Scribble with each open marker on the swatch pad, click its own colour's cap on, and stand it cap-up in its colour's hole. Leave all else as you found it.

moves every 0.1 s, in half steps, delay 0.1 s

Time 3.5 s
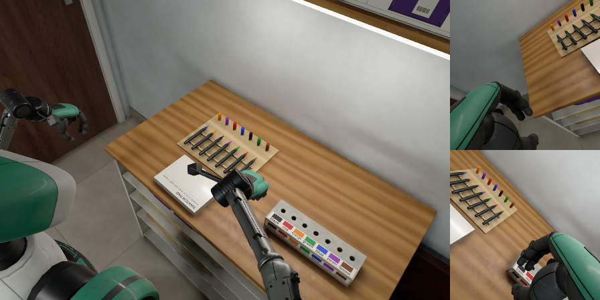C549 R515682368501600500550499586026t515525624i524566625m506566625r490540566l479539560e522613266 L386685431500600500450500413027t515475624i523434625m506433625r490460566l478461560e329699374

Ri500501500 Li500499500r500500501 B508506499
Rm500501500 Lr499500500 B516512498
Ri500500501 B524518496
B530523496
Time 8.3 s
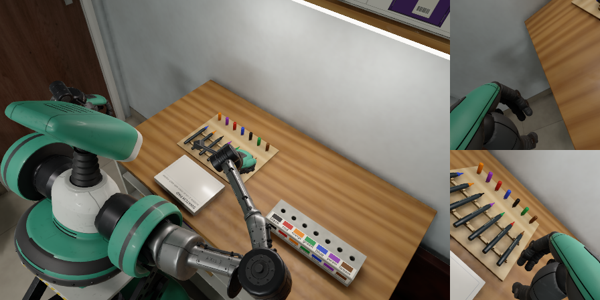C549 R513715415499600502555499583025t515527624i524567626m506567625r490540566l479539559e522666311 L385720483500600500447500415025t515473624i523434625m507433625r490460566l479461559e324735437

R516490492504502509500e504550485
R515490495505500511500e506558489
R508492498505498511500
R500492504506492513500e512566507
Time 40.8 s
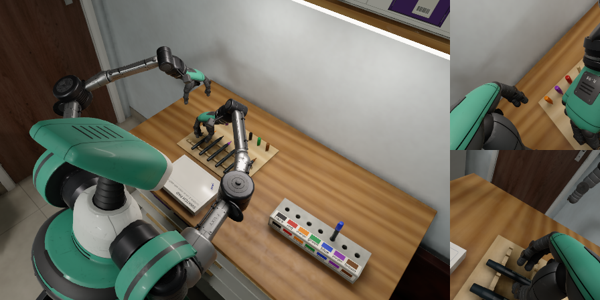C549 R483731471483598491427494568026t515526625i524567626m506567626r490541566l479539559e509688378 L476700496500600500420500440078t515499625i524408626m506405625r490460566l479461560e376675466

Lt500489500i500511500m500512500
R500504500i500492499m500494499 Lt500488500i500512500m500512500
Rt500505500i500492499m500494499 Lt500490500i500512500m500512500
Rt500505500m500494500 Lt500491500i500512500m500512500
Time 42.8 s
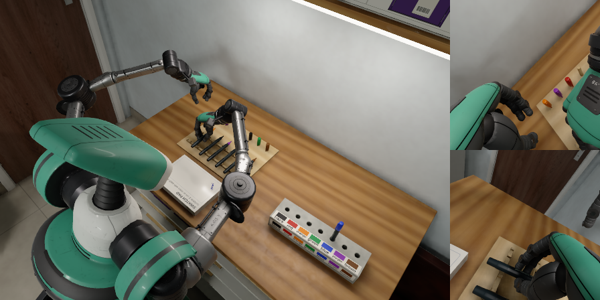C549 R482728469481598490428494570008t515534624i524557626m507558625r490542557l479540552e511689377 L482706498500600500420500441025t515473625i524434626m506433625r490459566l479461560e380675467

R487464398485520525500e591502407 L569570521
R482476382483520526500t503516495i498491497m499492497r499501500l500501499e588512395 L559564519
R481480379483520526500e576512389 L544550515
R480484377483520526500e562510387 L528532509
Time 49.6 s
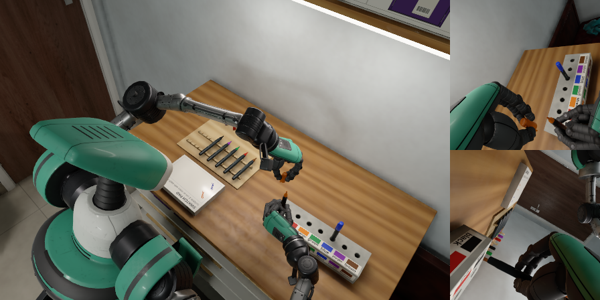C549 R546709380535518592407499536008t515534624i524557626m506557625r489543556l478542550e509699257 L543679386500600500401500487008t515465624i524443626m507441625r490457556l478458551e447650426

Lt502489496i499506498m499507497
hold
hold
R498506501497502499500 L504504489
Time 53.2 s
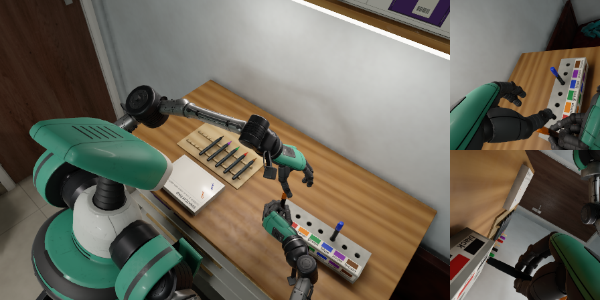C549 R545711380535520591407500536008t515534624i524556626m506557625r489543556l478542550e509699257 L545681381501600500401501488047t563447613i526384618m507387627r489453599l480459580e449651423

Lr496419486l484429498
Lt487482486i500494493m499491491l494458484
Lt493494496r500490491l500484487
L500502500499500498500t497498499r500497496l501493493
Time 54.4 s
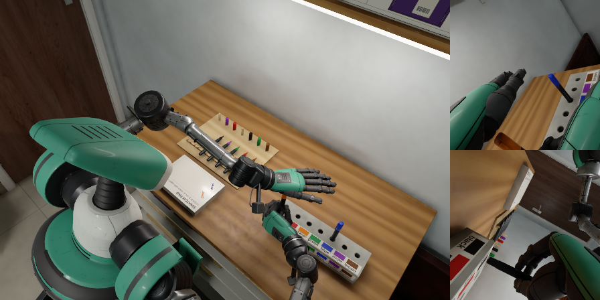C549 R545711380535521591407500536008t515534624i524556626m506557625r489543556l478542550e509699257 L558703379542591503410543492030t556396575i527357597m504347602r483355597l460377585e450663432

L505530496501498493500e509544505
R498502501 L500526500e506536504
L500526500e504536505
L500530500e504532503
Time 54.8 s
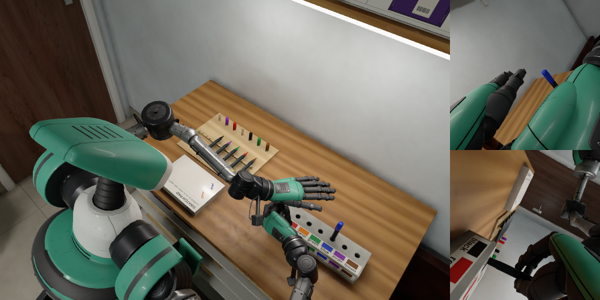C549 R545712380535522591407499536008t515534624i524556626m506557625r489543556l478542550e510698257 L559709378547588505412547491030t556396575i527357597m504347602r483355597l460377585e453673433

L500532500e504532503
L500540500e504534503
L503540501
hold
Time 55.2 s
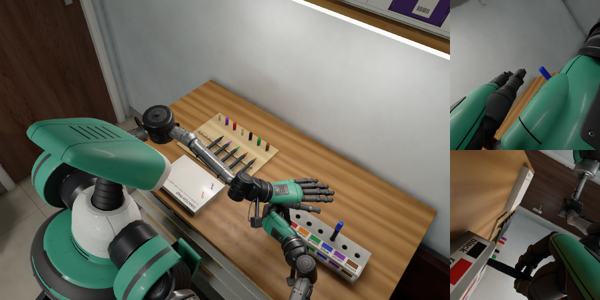C549 R545712380535522591407499536008t515533625i524556626m506557625r489543556l478542550e510698257 L558711378546589506412546492030t556396575i527357597m504347602r483355597l460377585e453678433

hold
hold
L507516501
L505492502
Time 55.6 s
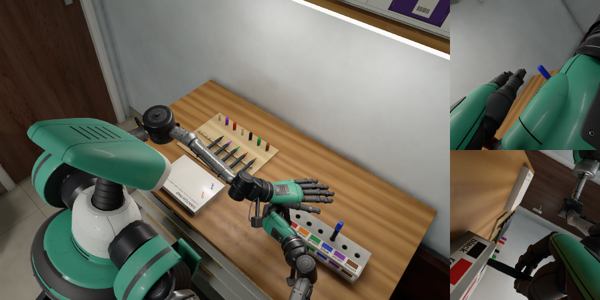C549 R545712380535522591407499536008t515533625i524556626m506557625r489543556l478542550e510699257 L558711378544590506411544492030t556396575i527357597m504347602r483355597l460377585e453678433

R503496501 L500466500496500491500
R504490500 L483444497498502490500e485476516
R514486496500504500500 L440442490499508494500e471468533
R530484493502510499500 L403452481499514498500e456470552
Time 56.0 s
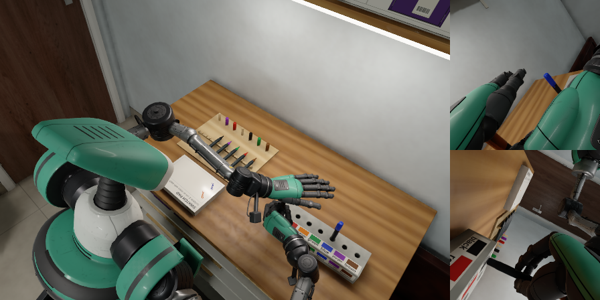C549 R546711380535522591407499536008t514533625i524556626m506557625r489543556l478542550e510699258 L556704378546588504412547492030t556396575i527357597m504347602r483355597l460377585e452676435

R549484491502516499500 L388464482500516500500
R566484489500520500500 L394468486500514500500
R570492485500522500500 L415476489501512502500
R567504482500522500500 L441484492499508503500
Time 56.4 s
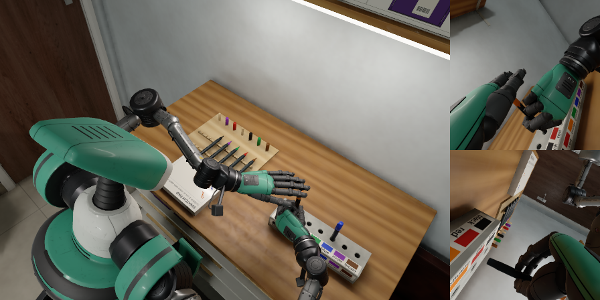C549 R557708378545522586412499547008t514533625i524556626m506557625r489543556l478542550e510698258 L534696374548588499412548501030t556396575i527357597m504347602r483355597l460377585e443671445

R552510484500518500500 L470492497499504503500
R536510488498514501500t503517495
R519506493
R505502497500504500500
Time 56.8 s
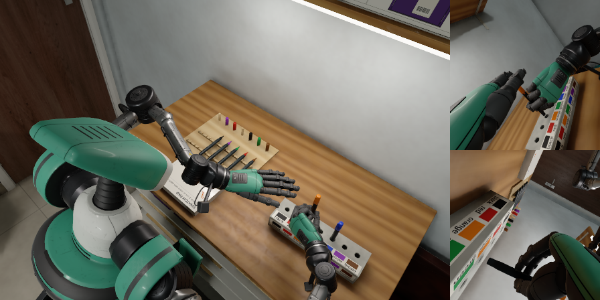C549 R568710375555523580418499557008t515533625i524556626m506557625r489543556l478542550e511697258 L529694374547588498412547503030t556396575i527357597m504347602r483355597l460377585e439671448

L499500498
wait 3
R500500500
hold
hold
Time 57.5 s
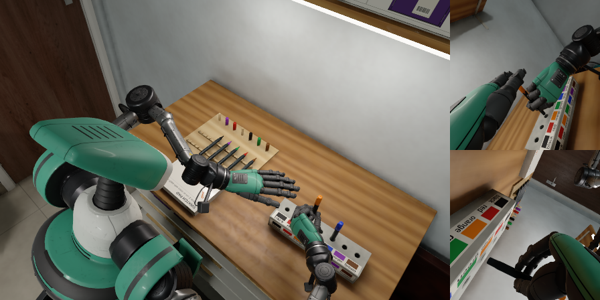C549 R568710375556522580418499557008t515533625i524556626m506557625r489543556l478542550e511698258 L529694373547588498412547504030t556396575i527357597m504347602r483355597l460377585e439670448

R499506498 L491490519499496503500e487486506
R499512498500498500500 L484476541499490507500
R500516500 L473460561496482511500
R500516500e502510504 L467450575495478513500
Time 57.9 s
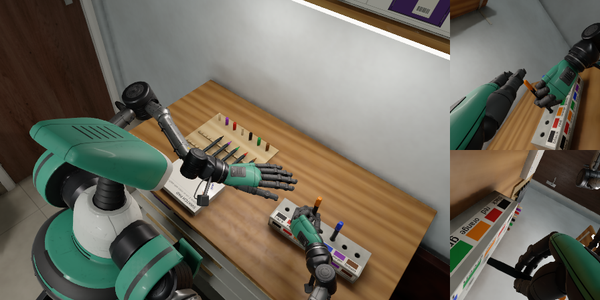C549 R568711375555522581418499557008t515533625i524556626m506557625r489543556l478542550e510698258 L527691379544590499410544499030t556396575i527357597m504347602r483355597l460377585e437668450

R500516500 L464446583496478515500
R500518500 L463446586498480514500e446472525
R500524500 L460446585498482514500
R500528500 L458448586497484512500
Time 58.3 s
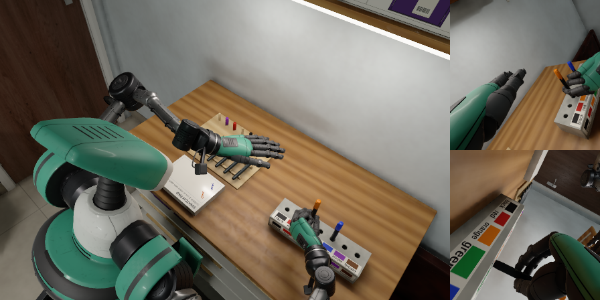C549 R568715375555522581418499557008t515533625i524556626m506557625r489543556l478542550e511699258 L519681396535593503408535484030t556396575i527357597m504347602r483355597l460377585e427664455

R498530501 L458452586497486512500
R500526500t502513496i499494498m500495498e498512501 L461454582497486512500
R500516500t501504499i500498499m500498499 L471462565498490510500
Rt500499500i500501500m500501500 L478474543499492507500
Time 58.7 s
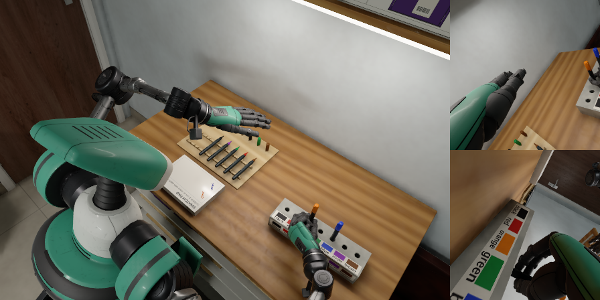C549 R568721375555522581418499557008t515533625i524556626m506557625r489543556l478542550e511700258 L510671413527596503407527474030t556396575i527357597m504347602r483355597l460377585e416661460

Rt500499500m500501500 L489486523
R498500496t500498500i499502500m500502500
R488498484t500498500i500502500m500502500
R475492470i500502500e458528480
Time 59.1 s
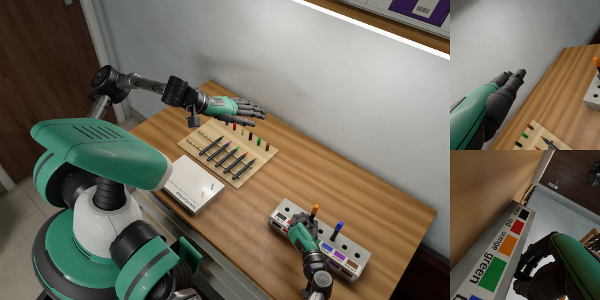C549 R568721374555522581418499557013t515531625i524558626m506559625r489543556l478542550e510701258 L507668418525597503407525471030t556396575i527357597m504347602r483355597l460377585e413661461

R458482458495500504500t500494500i500509500m500507500r500499502l500499501e443526473
R446472455490502511500t500496500i500508500m500507500r500500504l501498505
R424474469477502526500r501497505l501499504
R407476495466504540500t500500499r500498506l500500505
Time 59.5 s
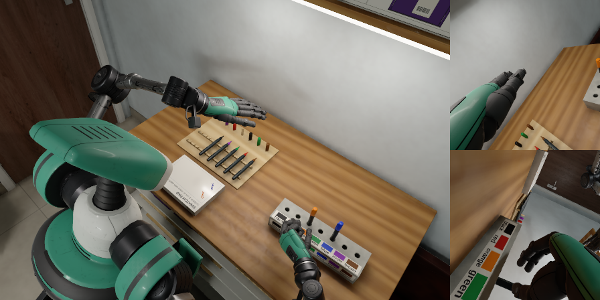C549 R558718366554529579418497558025t515526625i524566626m506566625r490542559l478540553e500705253 L508669417525597503407524471030t556396575i527357597m504347602r483355597l460377585e413661461

R402488537458504548500r500500504l500499504
R409502576457504549500r500501503l501499504
R420512602458504548500r500500502
R428512611462504542500
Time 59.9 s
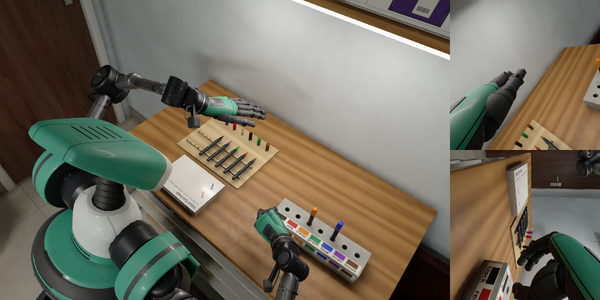C549 R539718375541566563422489562026t515526624i524567626m506567625r490541564l479539558e504692253 L507668417525597504407525471030t556396575i527357597m504347602r483355597l460377585e413661461

R433512615466502536500r500499501l500500501
R433510617467502533500
R437510620470500530500r500500501e596474654
R440508621471500527500e575466659
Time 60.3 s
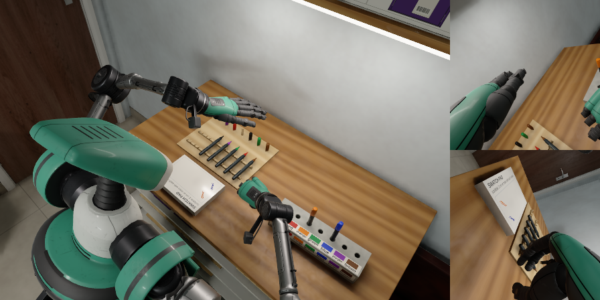C549 R524721398521588543427485567026t515526624i524567626m506567625r490540566l479539560e530685276 L508669417525597504407525471030t556396575i527357597m504347602r483355597l460377585e413661461

R442508622471500523500e552466663
R442508622473498522500e531476669
R443506624474498521500e510482668
R443506624475498518500e491492665
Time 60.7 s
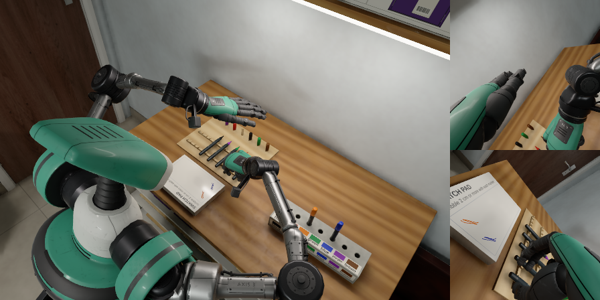C549 R511724423505597524428487568026t515526624i524567626m506567625r490540566l479539560e542679310 L508668418525597504407525471030t556396575i527357597m504347602r483355597l460377585e413660461

R443504624477498517500e473494659
R445504623477496517500e454504656
R448504619478496515500e436510651
R452506611478496515500e421516643
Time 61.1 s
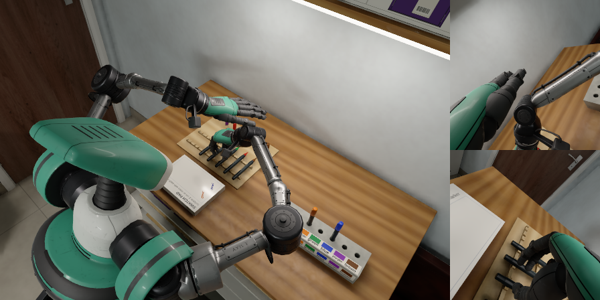C549 R498725448492600506427490568026t515526624i524567626m506567625r490540566l479539560e537678344 L508669418525597504407525471030t556396575i527357597m504347602r483355597l460377585e413660461

R464508588482496513500
R477508559486498509500
R489504529494500505500
hold
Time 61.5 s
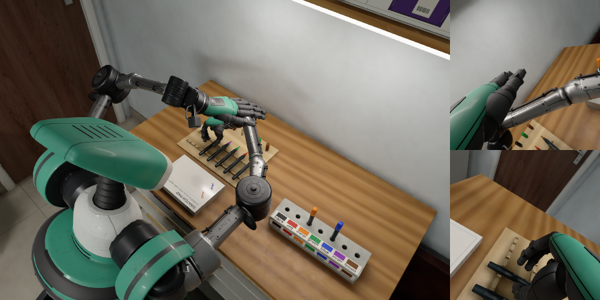C549 R490727463483598492427493567026t515526624i524567626m506567625r490540566l479539560e521682369 L508669418525597503407524471030t556396575i527357597m504347602r483355597l460377585e413661461

hold
hold
R503500501
hold
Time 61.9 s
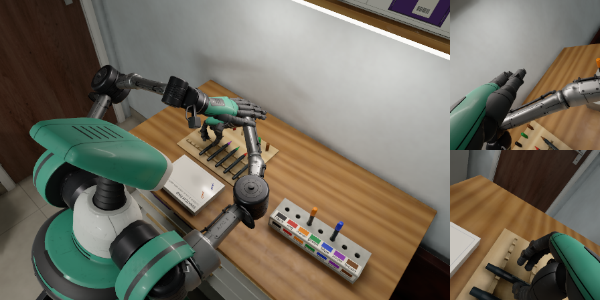C549 R490727464483598492427492568026t515526624i524567626m506567625r490540566l479539560e519683370 L508669418525597503407525471030t556396575i527357597m504347602r483355597l460377585e413661461

Lt503502500i500501502
Lt518519511i499509510m501506506r500508508l500502502
Lt521548529i498521519m501519515r502548524l502519514
Lt500575543i498530522m502535520r505591505l511562515
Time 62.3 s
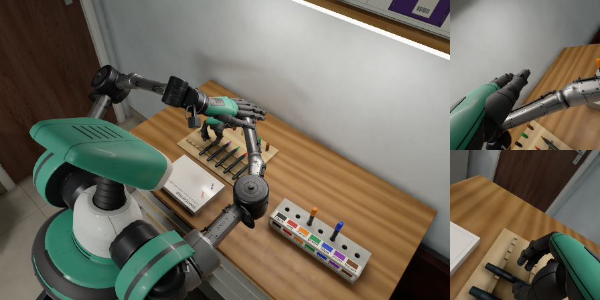C549 R490727464483598493427492568026t515526624i524567626m506567625r490540566l479539560e519683370 L508669418525597503407525471035t567406581i526362603m505350606r483361602l460379586e413661461

Lt457589539i498528517m502536516r507590465l518579484
Lt442571521m501526508r506553447l514558462
Lt458540505i499508504m500513503l511522463
Lt482519497r500501487l505502483
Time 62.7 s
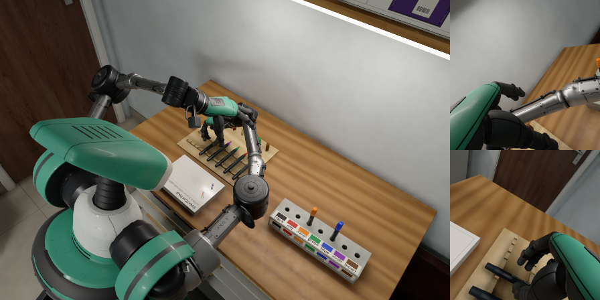C549 R490727464483598493427492568026t515526624i524567626m506567625r490540566l479539560e519683370 L508669418525597503407525471095t529501626i524393623m506390625r490460573l477461570e413661461

Lt491507498l501500494
Lm500501500
R500506500 L499494512498498501500t496491501i500505501m500506500
R500520500 L498486534499496503500t499489501i500511501m500512500
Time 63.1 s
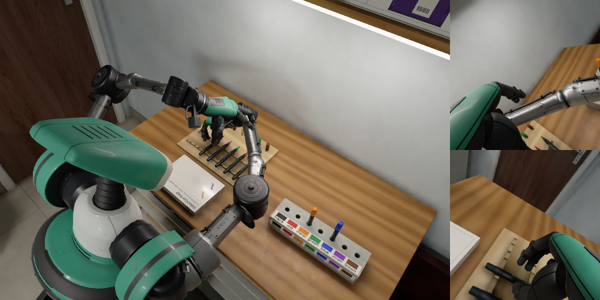C549 R490727464483598493427492568026t515526624i524567626m506567625r490540566l479539560e519683370 L508669418525597503407524471096t516511623i524394624m506394625r490460567l479461560e413661461

R498530501 L499478564499494503500t499489501i500512501m500512500
R498532501 L502474590500492504500t499489500i500512500m500511500e475500507
R498524501t500504500i500493499m500495500 L505478606500490504500t500489500i500511500m500512500e477500507
R499514498 L512484611501490502500t500489500i500511500m500512500e487506506
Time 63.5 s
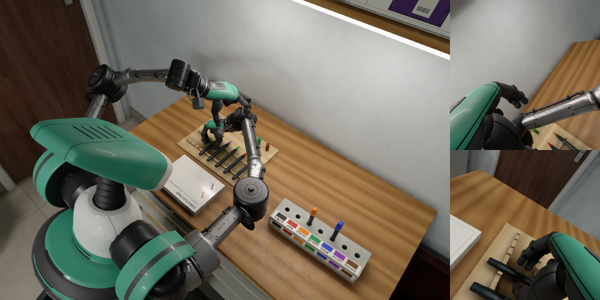C549 R490733464483598492427492568025t515526624i524567626m506567625r490540566l479539560e519686370 L508664433522598504408522466072t515496625i523410626m506408625r490460567l478461560e410661462

Ri500494500m500495500 L521494611501490502500t500489500i500511500m500512500e494510505
Rt500503500i500496500m500495500 L527506609499490503500t500490500i500511500m500512500
Rt500503500i500496500m500495500 L534520606500490504500t500491500i500512500m500512500
Rt500503500i500495500m500495500 L540534600500490504500t500491500i500511500m500511500
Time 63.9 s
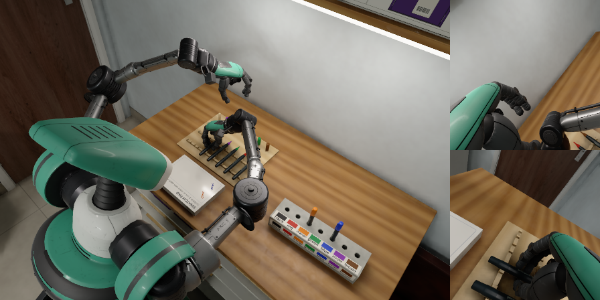C549 R490734464483598493427492568014t515531624i524559625m506560625r490540566l479539560e519686370 L512664456519598504410519460044t515483625i523424626m506424626r490460567l478461560e408662463

Rt500504500i499500500m500497500 L546544593502490504500t500491500i500506500m500506500
Rt500501500i499499499m500499499 L550556583500490504500t500496500i500503500m500504500
R500490500t500506498i499496498m500497498r500500499l500500499 L551570571500490504500i500502500e540520492
R500472500500502500500t501512496i499493498m500494497r500500497l501500497 L552582560499490507500t501495499i500504499m500503499r500500498l500500498e541520488
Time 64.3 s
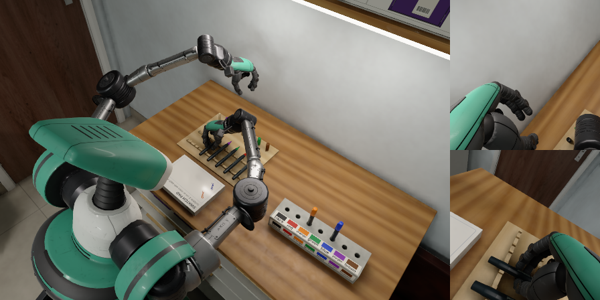C549 R490734464483598492427492568011t515532624i523558625m506558626r490540566l479539560e519686370 L521674475515599504413515454027t515475625i523432626m506433626r490460567l478461560e415667462

R484464485499504503500t501515495i499492497m500492496 L548590546499490507500t500498500i500501500m500500499r500500499l500500499
R458470462498510510500i499493498r500500497l501501497e538480458 L545596530497492508500t500499500i500499500m500499500
R439482436497516517500i499493498r500500497l501500497e555486434 L537606513497492508500r500500501
R435482413495518522500l500500498e561488418 L527610501497492508500
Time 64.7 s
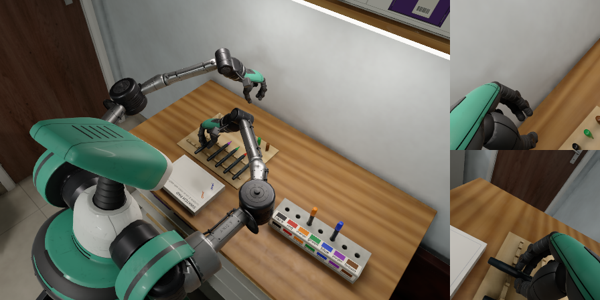C549 R484728459479597493431490571008t515534624i524557625m507557625r490540563l479540556e523683366 L531694484508600503415508448024t515473625i523434625m506433625r490460565l478461559e424672459

R444478398491518524500t502514495r500500497l500500498e558488411 L510608484497492508500
R455476391486520526500e550488408 L493604470497492508500
R472472387480522529500r500501497l500501498e543490403 L482586462499494507500
R488468384475522532500e537492394 L478560466498494505500
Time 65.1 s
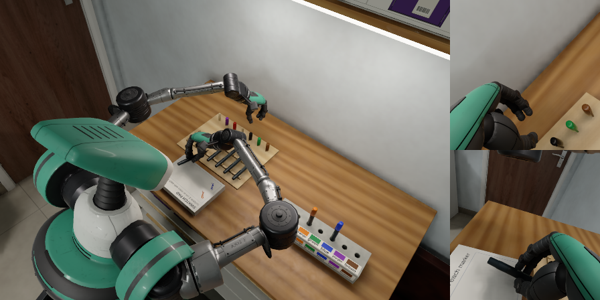C549 R473724438461592491444484581008t515534624i524557625m507557625r490540559l479540554e535680349 L532716480502600501418502443025t515473625i523433625m506433625r490460566l478461559e427680459

R502472386471520531500 L482536475
R514476394470518530500m499493497r500501498l500501498 L490516489
R521484413473516528500 L498502496
R519498438479512521500
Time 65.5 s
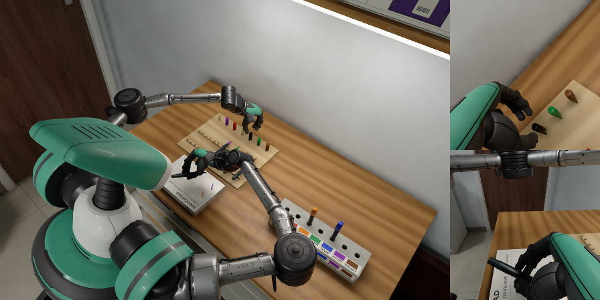C549 R473718415441579482459490591008t515534624i524557625m506557625r490541557l478541552e541680327 L529723476500600500419500441025t515473625i523433625m506433625r490460566l478461559e424683461

R514506465484508514500r499501499
hold
hold
R500500500500498500500
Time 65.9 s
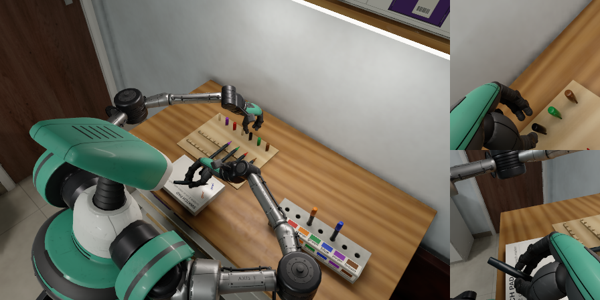C549 R475718409433571479465495594008t515534624i524557625m506557625r490542556l478541551e542683317 L529723476500600500419500441025t515473625i523433625m506433625r490460566l478461559e424683461

hold
hold
R500510500 L499514498
R501522502499502503500e500504504 L499530498
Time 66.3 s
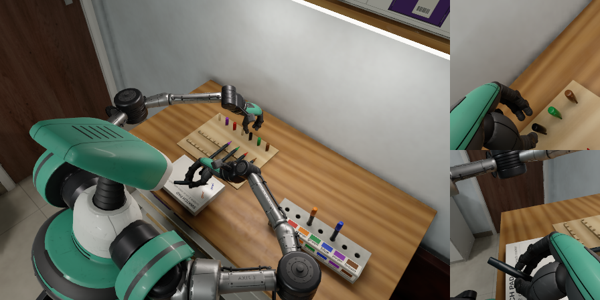C549 R475718409433571478464495593008t515534624i524557625m506557625r490542556l478541551e542683317 L529723476500600500419500441025t515473625i523433625m506433625r490460566l478461559e424683461

R501528502 L497538499
R500524504 L497534499t500496500i500503500m500503500
R500516520 L497518499t500494500i500505500m500505500
R502506537 L499508498i500505500m500505500
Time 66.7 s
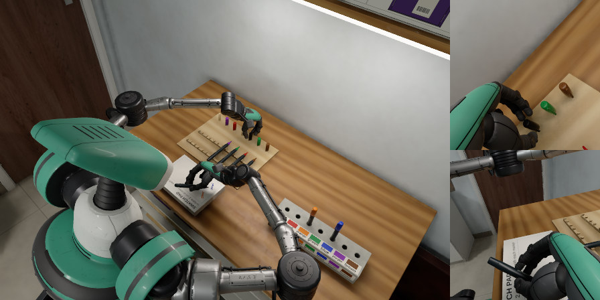C549 R475724410432570478465495594008t515534624i524557625m506557625r490542556l478541551e542684318 L529730476500600500419500441022t515471625i523435626m506434625r490460566l478461559e423686461

R502500543 Lt500495500i500505500m500505500
R501500535 Lt500495500i500505500m500505500
R495500504 Lt500495500i500506500m500505500
R492500473 Lt500500499i500501500m500505500
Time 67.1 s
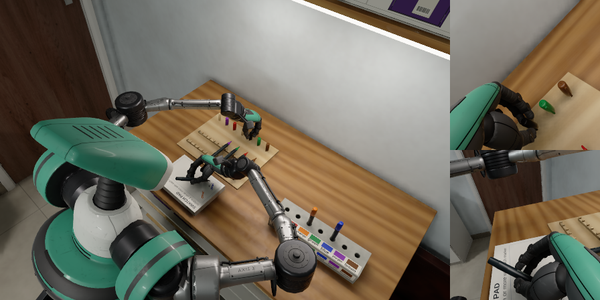C549 R476724417432570478465495594008t515534624i524557625m506557625r490542556l478541551e542685325 L529731476500600500419500441011t515466625i524440626m506441626r490460566l478461559e423687461

R491500458 Lt500495498i500502499m500502499
R492500464e501494469 Lt501490497i499504498m500503498r500500498l501500499
R496502495499500503500e499494498 Lt501487496i499505498r500500497l501500497
R499500527e498498529 L500496500t500491497m500503498
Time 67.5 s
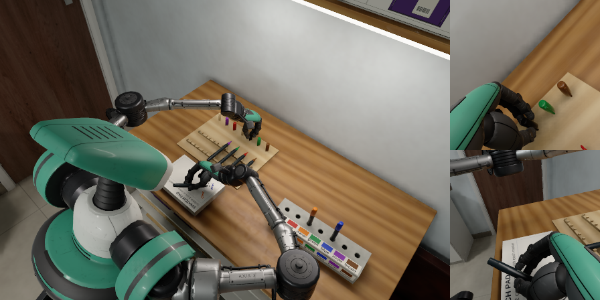C549 R474724410432570479465495594008t515534624i524557625m506557625r490542556l478541551e542685319 L529730476500600500419500441009t515465624i524441626m506442625r490460565l479461559e423687461

R502502541 L500482500t500492498r500500497l501500497
R501498539 L500464500r500500497
R502480523501500497500 L500452500l501499498
R506464504506500493500t500514496i498492497m500495498r500501500 L499458498r500500497l500500498e503476496
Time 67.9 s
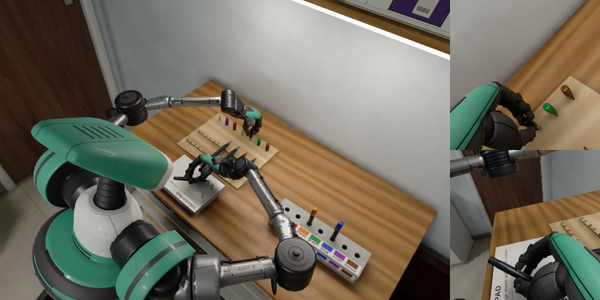C549 R474724418432570478465495594008t516534624i524557625m506556625r490542556l478541551e542685326 L529726476500600500419500441008t515465624i524441625m506442625r490460561l479461555e423686461

R525458482517496479500 L499474498
R547464465527494463500 L501488497r500499497l500500498
R570474452533492453500 L504486485501504502500
R582480444538492449500 L509470467500510500500
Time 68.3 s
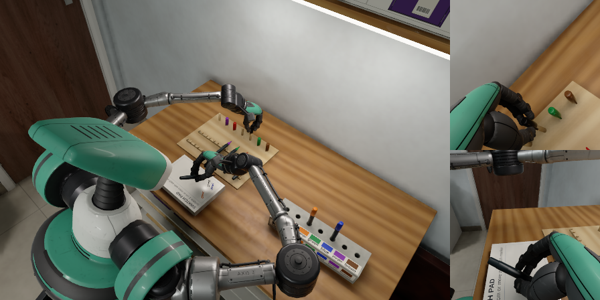C549 R482717414447584487461489592008t515533624i524557625m507557625r490543556l478541551e542680320 L529721475500600500419500442008t515464624i524441625m506442625r490460558l479460553e424683461

R587482441540490448500e488488393 L515458438500514500500r500499499l500499499
R586482442540490448500 L520456416500518500500
R583482446538488449500 L524456405503520501500
R581484447538488449500 L523458403503518501500t501492498r499499499l500499499e532476478
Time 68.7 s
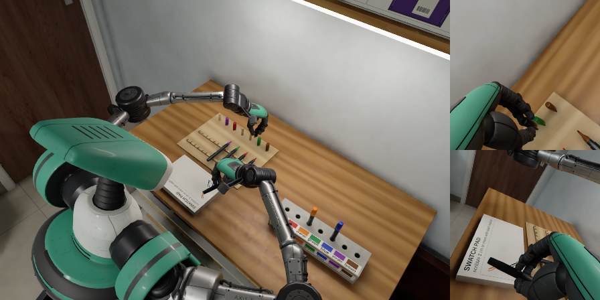C549 R501714403481597511450480584008t515533624i524557625m507557625r490543556l478541551e539678299 L532713462500600501413500451008t515464624i524441625m506442625r490459557l478459552e427680459

R577484448539488451500 L522460401500518500500e529474477
R573484453542488452500 L520460402500518500500e530476475
R570484456542488452500 L520460402500518500500e533478471
R566486458541486450500 L518458401498520501500
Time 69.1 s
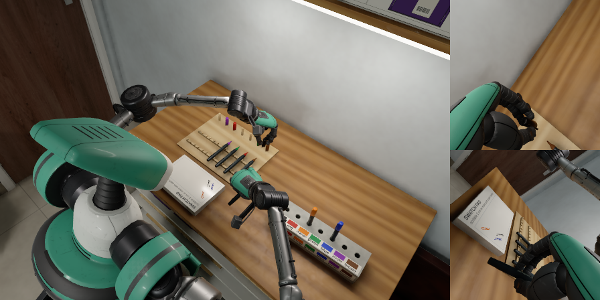C549 R519710394513591539435478573008t515533624i524557625m507557625r490543556l478541551e531682279 L537705441500600502407501463008t515464625i524441625m506442625r490458556l478459551e433675455

R563488460541486450500 L516458402498520501500
R560490463542486452500 L514456403499518498500
R558496464542486452500 L514456403499518498500
R555502467541488450500e444530456 L512454404498520501500
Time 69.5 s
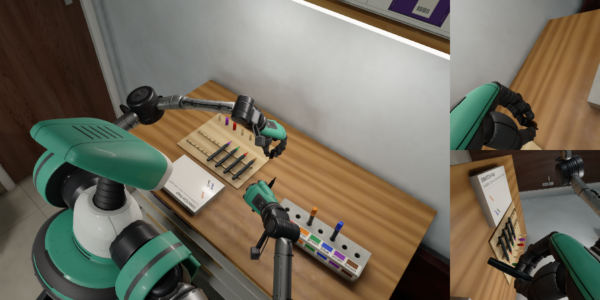C549 R533707386536566566422483560008t515533624i524557625m507557625r490543556l478541551e518687263 L540696421500600501403501476008t515464625i524441625m506442625r490458556l478459551e440671448

R551508472541488450500e450540468 L511454405498520501500e532472454
R545516474538488454500 L509454405498518501500e525460451
R535516479531490461500 L507450406499518498500e516440449
R522518485520494473500 L505456412500518500500e509436445
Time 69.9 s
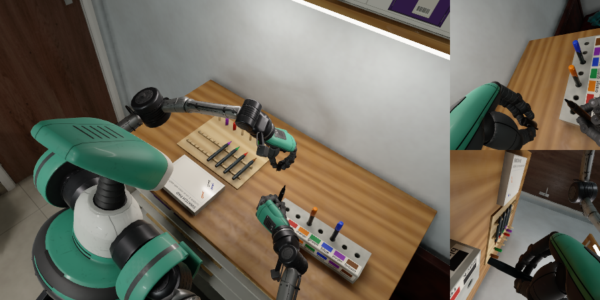C549 R543708381546531583414495550008t515534624i524557625m507557625r490543556l478541551e508695255 L543686401500600500401500490008t515464625i524441625m506442625r490458556l478459551e447665438

R511510495511496486500 L505464429500514500500e504446452
R503504501504498494500t502515495i499493497m499493497e496514502 L504474452498510501500r500499500e500462462
L501486478
L499494494499502498500
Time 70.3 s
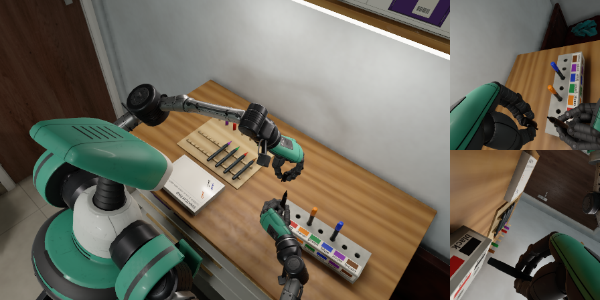C549 R545709380547521586412499548008t515534624i524556625m506557625r490543556l478541551e505700255 L544680387499600500400499499008t515464625i524441625m506442625r490457556l478459551e448654428

hold
R500498500
R499498498
hold
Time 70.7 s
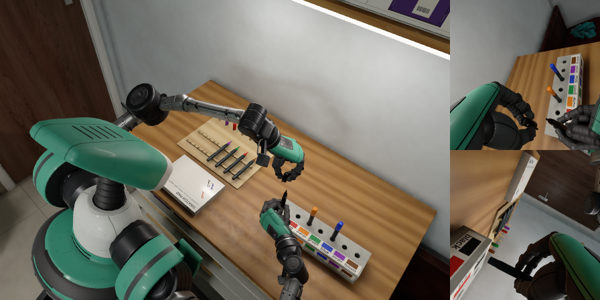C549 R545709380547521586412500548008t515534624i524557625m506557625r490543556l478541551e505700255 L544679387500600500400500499008t515464625i524441625m506442625r490457556l478459551e448653428

R500504500502500499500 L501502493
R501510502506500499500 L504508480496500502500e502490486
R501512502e494518501 L505514473e502488481
Re496516500 L504518476496500502500
